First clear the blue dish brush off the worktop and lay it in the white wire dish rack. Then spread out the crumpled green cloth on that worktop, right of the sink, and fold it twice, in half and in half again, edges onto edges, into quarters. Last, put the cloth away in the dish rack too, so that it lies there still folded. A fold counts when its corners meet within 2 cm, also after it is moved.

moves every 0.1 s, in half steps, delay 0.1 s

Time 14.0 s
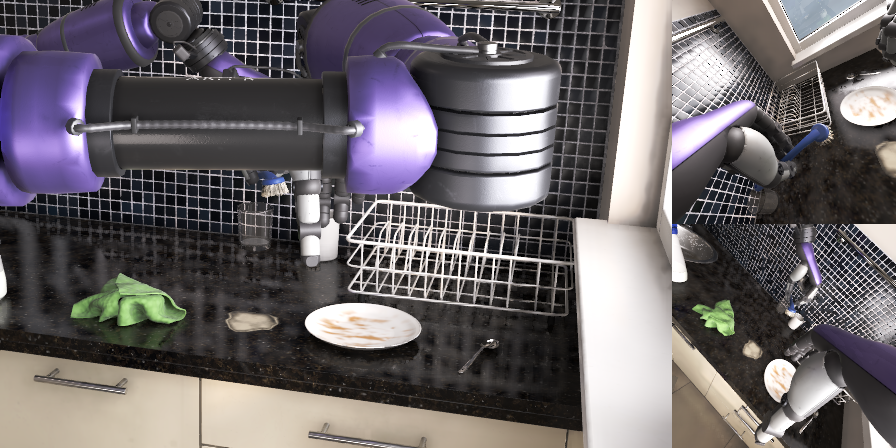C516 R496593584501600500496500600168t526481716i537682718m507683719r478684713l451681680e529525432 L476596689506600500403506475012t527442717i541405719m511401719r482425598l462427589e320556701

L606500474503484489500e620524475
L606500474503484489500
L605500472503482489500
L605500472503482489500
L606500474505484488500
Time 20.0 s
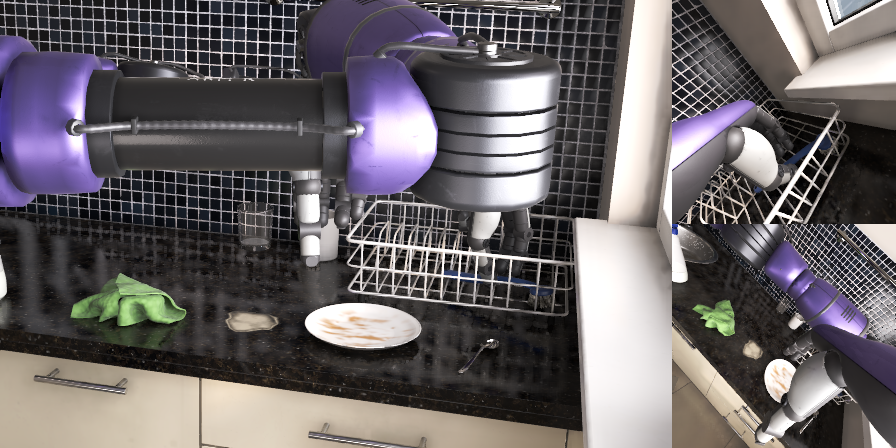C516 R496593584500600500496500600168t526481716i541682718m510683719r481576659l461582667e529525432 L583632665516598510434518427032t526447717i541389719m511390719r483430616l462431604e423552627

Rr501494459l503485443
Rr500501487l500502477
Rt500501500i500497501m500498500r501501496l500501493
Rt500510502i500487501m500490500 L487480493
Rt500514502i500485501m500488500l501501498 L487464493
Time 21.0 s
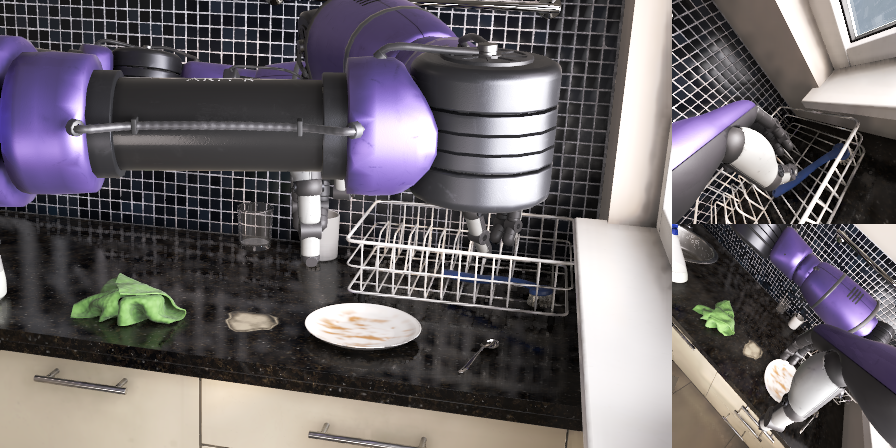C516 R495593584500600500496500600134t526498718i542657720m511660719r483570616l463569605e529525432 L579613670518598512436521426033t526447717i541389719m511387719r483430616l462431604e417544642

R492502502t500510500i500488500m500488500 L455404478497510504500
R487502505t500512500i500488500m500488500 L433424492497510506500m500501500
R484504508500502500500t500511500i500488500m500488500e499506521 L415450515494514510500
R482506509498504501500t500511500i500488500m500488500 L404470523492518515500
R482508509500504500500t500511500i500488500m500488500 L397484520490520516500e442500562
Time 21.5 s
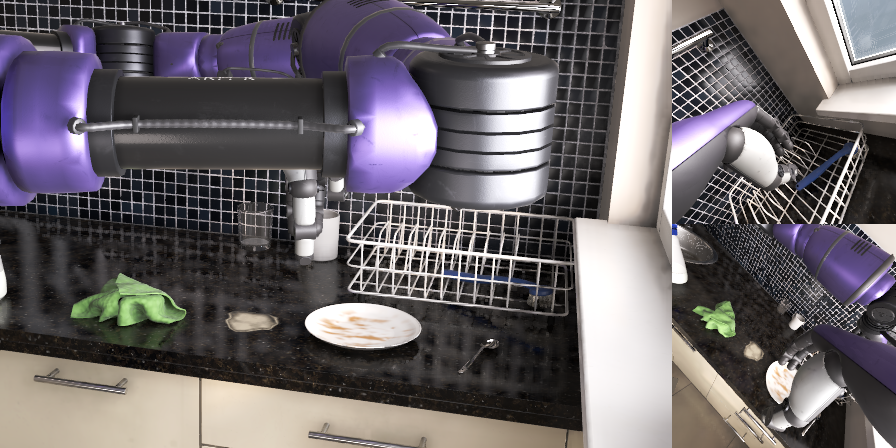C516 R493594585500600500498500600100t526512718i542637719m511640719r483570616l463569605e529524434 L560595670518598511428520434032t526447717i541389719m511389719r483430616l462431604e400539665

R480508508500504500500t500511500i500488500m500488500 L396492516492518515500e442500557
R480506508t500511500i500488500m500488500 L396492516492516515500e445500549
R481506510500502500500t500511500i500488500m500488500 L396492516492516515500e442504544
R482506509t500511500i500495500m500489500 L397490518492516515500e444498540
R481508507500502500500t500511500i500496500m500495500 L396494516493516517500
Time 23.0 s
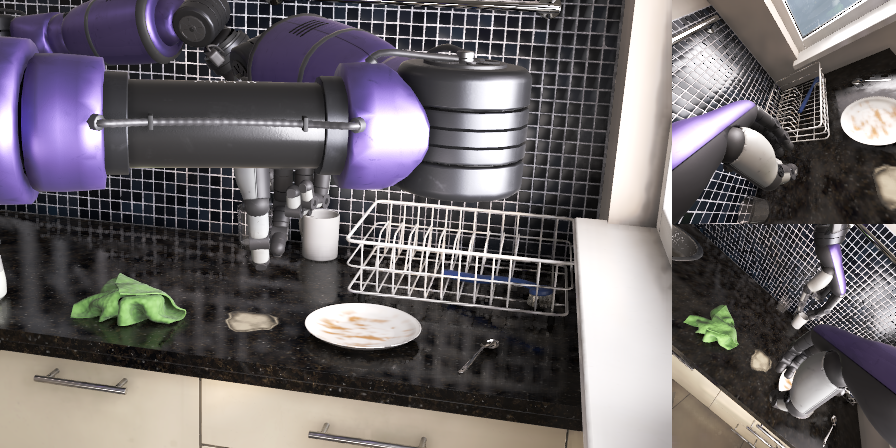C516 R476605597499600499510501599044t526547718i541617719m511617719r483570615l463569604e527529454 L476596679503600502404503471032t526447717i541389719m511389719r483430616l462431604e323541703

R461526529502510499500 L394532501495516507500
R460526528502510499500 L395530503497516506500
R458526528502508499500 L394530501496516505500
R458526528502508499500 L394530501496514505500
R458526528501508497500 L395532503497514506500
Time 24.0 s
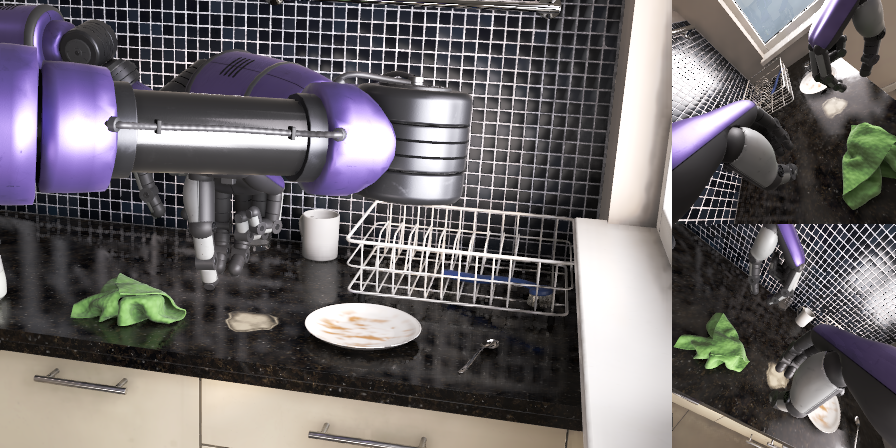C516 R456620614499600499528501596045t526546717i541617720m511617719r483570616l463569604e517538481 L422613680502600502400502500032t526447717i541389719m511389719r483430616l462431604e264535696

R475514517502504499500 L435520500496510505500
R483510511502504499500 L456514503497506504500
L476508501
hold
hold
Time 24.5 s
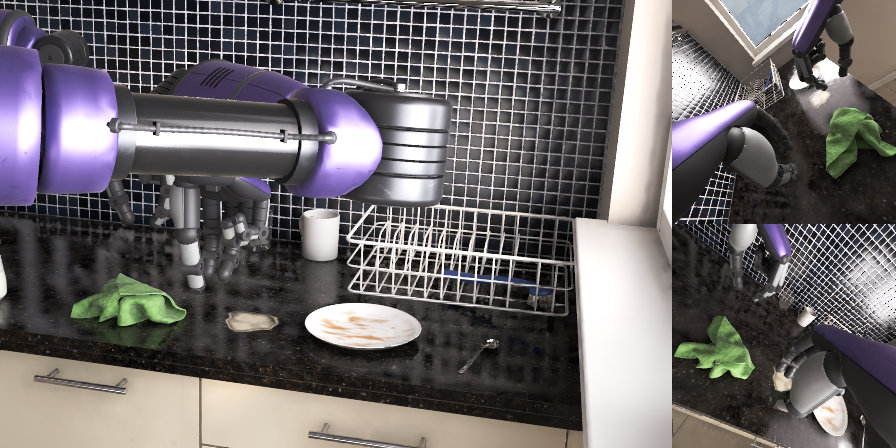C516 R452623617500600499531501595045t526546717i541617720m511617719r483570616l463569604e515540486 L412616680501600500400501505032t526447717i541389719m511389719r483430616l462431604e255532692

hold
R479498504500498500500t500504500i500496500m500496500 L496500500499506503500t500504500i500496500m500496500
R462498509500496500500t500505499i500497499m500498499r500500499l500500499 L493502499501516502500
R444500514500494500500t500503500i500496500m500498500r500500501l500499500 L491504500500524500500
R431498516500492500500t500504499i500497499m500498499r500500499l500500499 L489506501500528500500
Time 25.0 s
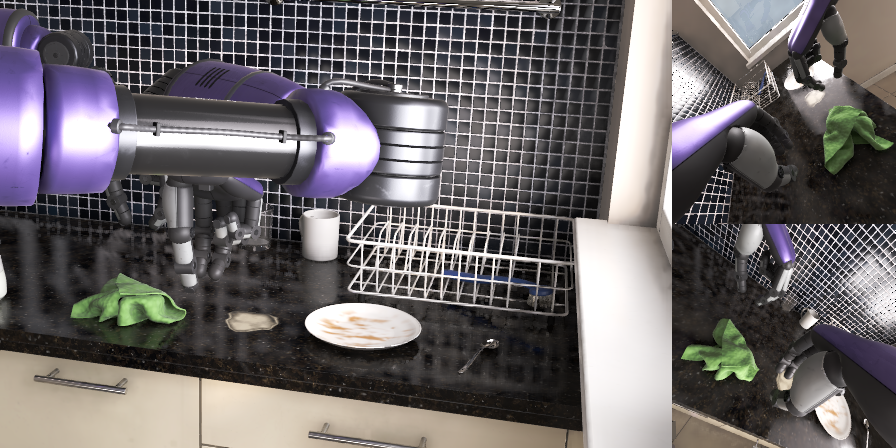C516 R445623618499600500528501596038t526550717i541614719m511615718r483570615l463568604e513541490 L411617680500600500401500516039t526451717i541385719m511385719r483430616l462431604e256532693

R423498517501492497500t501511498i499494499m500495499r500501495l501501496 L488508504500532500500
R420498519501492497500t500501500i500499500m499500500r500501500l501500500 L489508501498534501500
R418500520500492500500t500505499i500497500m500498500r500501498l501500498 L488508502498534501500
R421498521501492502500t499494502i501503501m500502502r500500503l500499503 L488508502499534503500
R420498519503492501500m500500501e469528539 L488508502499532503500e555518519
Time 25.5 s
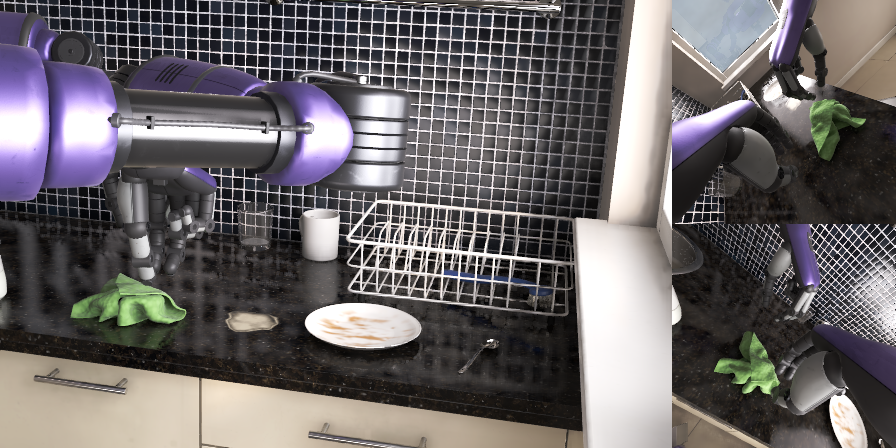C516 R425623624500600499521501598029t527556716i541610719m511612718r483571613l463568602e503540505 L408619681500600500412500547040t526451717i541385719m511385719r483430616l462431604e260534694

R420498519503492501500e462558536 L489508501499532503500
R420500519503492501500e461556534 L489508501501534502500
R422498518503492501500t500499500e462530536 L489508501499534503500
R430500516502492499500e470516529 L489508501499532503500
R439508514503492501500 L489506501499530503500
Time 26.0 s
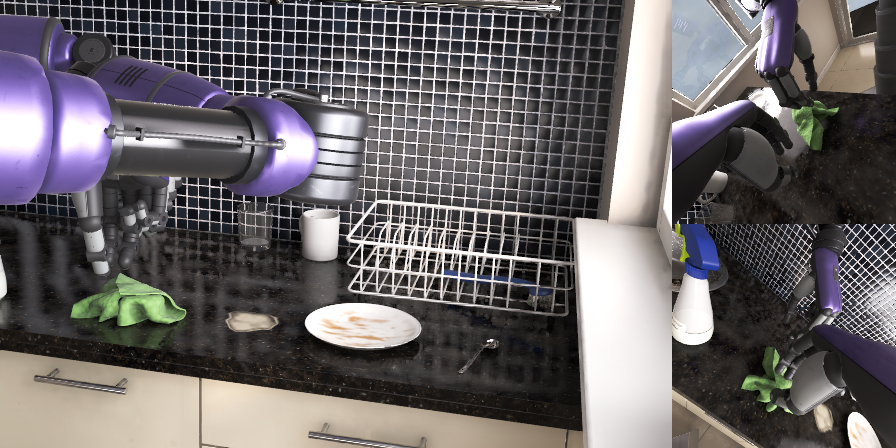C516 R404623630501600499514501599035t526551718i542613719m511613719r483571615l462568604e492548517 L406622681500600500432500573040t526451717i541385719m511385719r483430616l462431604e267537697

R455530510 L493504499499520503500
R469552505e487564496 L496504500502508504500
R485558501e491590482
R495554498501498502500e499578476
R498544496
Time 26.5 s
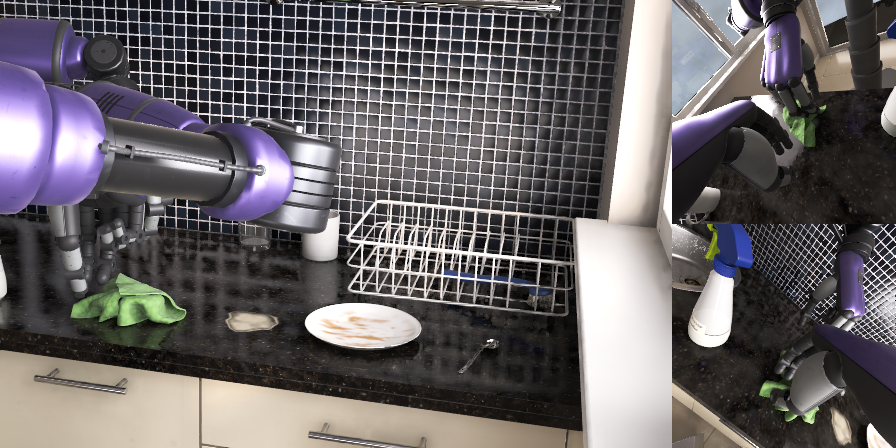C516 R397635632500600499511501599036t526551718i542613719m511613719r483571615l462568604e486561519 L405623681499600500439499579040t526451717i541385719m511385719r483430616l462431604e270538698

R499534498
R499528498e504534482
R499524498e501542481
R500514496e502530486
hold
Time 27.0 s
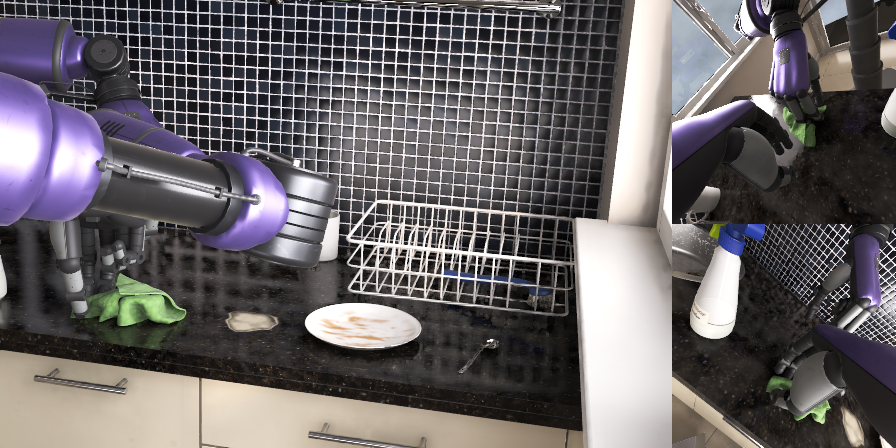C516 R397643631500600499511501599036t526551718i542613719m511613719r483571615l462568604e485569517 L405623681499600500439499579040t526451717i541385719m511385719r483430616l462431604e270538698

hold
hold
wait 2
R498500501
hold
hold
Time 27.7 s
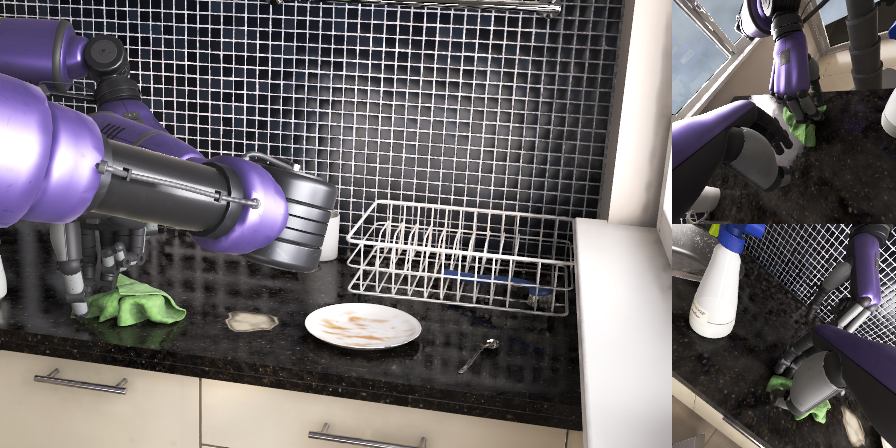C516 R397643632500600500511500599036t526551718i542613719m511613719r483571615l462568604e485569517 L405623681499600500439499579040t526451717i541385719m511385719r483430616l462431604e270538698

R499498498
hold
hold
R499502498
R497504499
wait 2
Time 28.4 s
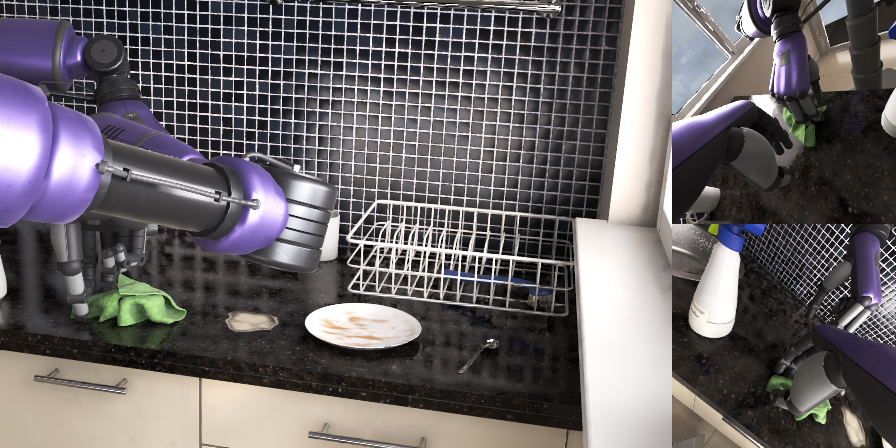C516 R398643632500600500511500599035t526551718i542613719m511612719r483571615l462568604e485569517 L405623681499600500439499579040t526451717i541385719m511385719r483430616l462431604e270538698

R498502496m501501501
Rm501502501
R499504498
hold
Rm500502501
hold
R496504497
Rm500503501
Rt500505500i500495500m500496501
hold
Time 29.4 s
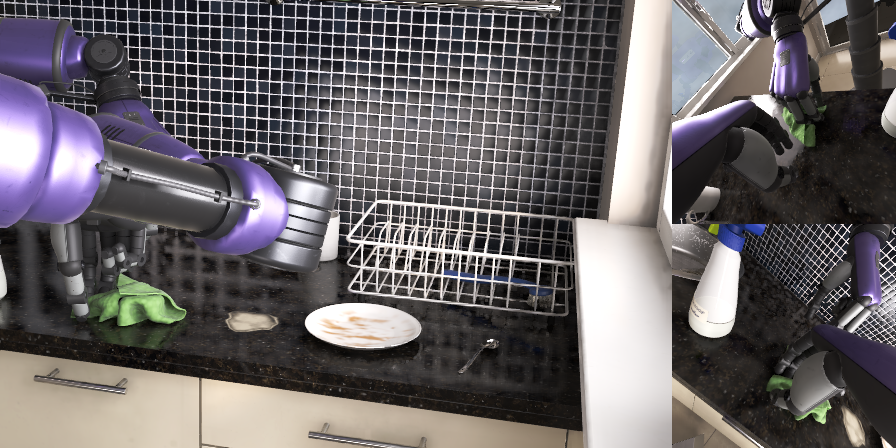C516 R398643632500600500511500599035t526551718i542613719m511612719r483571615l462568604e485569517 L405623681499600500439499579040t526451717i541385719m511385719r483430616l462431604e270538698

Rt500506500i500494500
Rt500505500i500494500m500495500
Rt500505500i500495500m500495500
Rt500505500i500494500m500495500
Rt500506500i500494500m500496501
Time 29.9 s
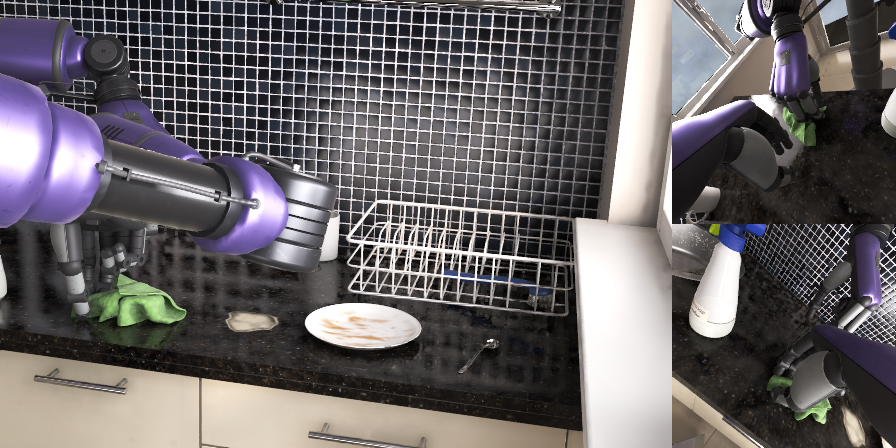C516 R397643632500600500511500599020t526557718i542603720m511604719r483571615l462568604e485569517 L405623681499600500439499579040t526451717i541385719m511385719r483430616l462431604e270538698

Rt500507500i500494500m500496501
Rt501508499i500494500m500495500
Rt500508499i500494500m500495500
Rt500507499i500494500m500495500
Rt500507499i500493499m500496500
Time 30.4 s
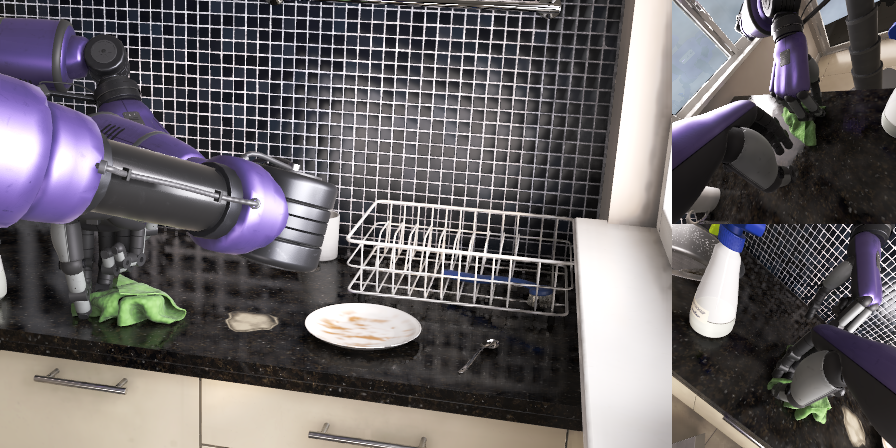C516 R397643632500600500511500599004t526565718i542594720m511596719r483571615l462568604e485569517 L405623681499600500439499579040t526451717i541385719m511385719r483430616l462431604e270538698

Rt500506499i499494499m500496500
Rt500507499m500495500
Rt500502499
Rt501511497i498494498m500497498r500500498l501501498
Rt502521493i497489496m499493496r500500495l501501495
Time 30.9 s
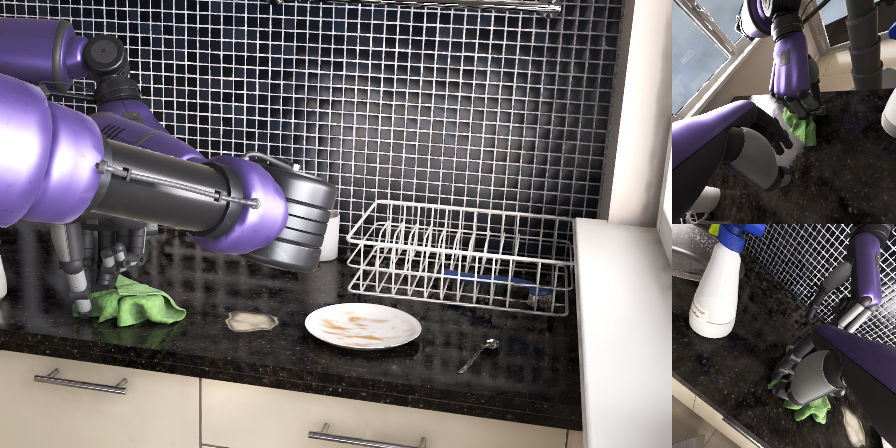C516 R397643632500600500511500599000t526565719i542590720m511592719r483571615l463568604e485569517 L405623681499600500439499579040t526451717i541385719m511385719r483430616l462431604e270538698

Rt503528491i497487495m499490495r500500495
Rr500500495l501501496
Rr500501495l501501496
Rr500501495l501501496
Rr500501495l501501496
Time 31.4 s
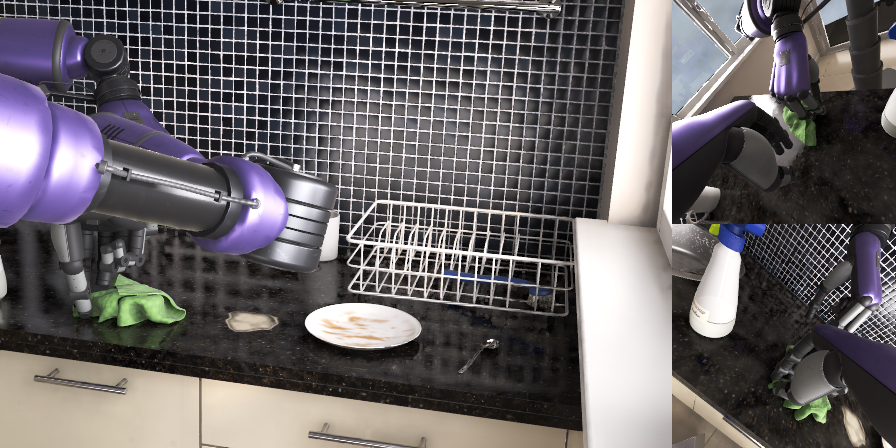C516 R397643632500600500511500599000t526567718i543589720m511592719r483571607l463570597e485569517 L405623681499600500439499579040t526451717i541385719m511385719r483430616l462431604e270538698

Rr499501495l500501496
Rr499501495l500501496
Rr499501495l500501496
Rr500502496l500501497
Rl500502497
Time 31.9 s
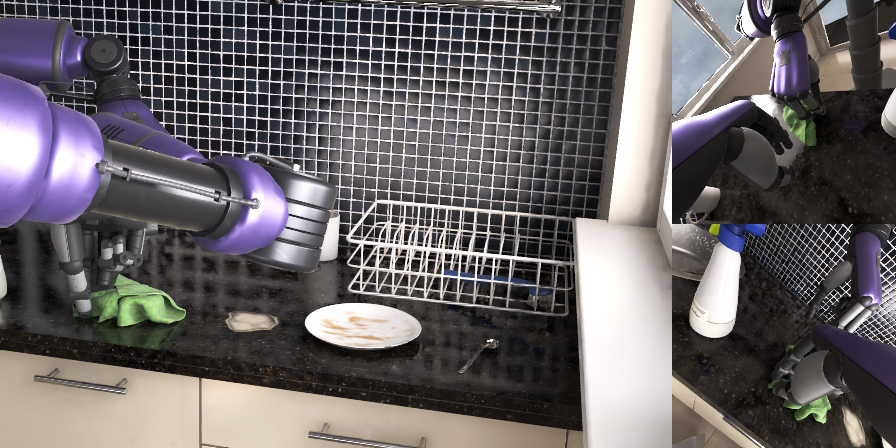C516 R397643632500600500511500599000t526567718i543589720m511592719r483572600l462572590e485569517 L405623681499600500439499579040t526451717i541385719m511385719r483430616l462431604e270538698

Rr499503498
hold
R500496496r499502499
R501478488
R500468475
R500470462
